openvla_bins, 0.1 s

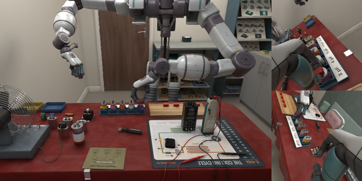R -374 -79 1225, 0 92 38, 70 27 -66, 10, tips 24 37 133, 26 80 136, 8 54 93. L 30 58 1176, -1 92 39, 100 0 2, 11, tips 21 -42 153, 33 -74 154, 9 -74 154. Base. Camera 600, -1 -92 -39

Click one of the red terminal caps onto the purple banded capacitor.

128 128 128 128 128 128 21 128 128 128 128 128 128 128 128 128 128 128 128 128 128 128 1 128 128 128 128 128 128 128 128 128 128 128 128
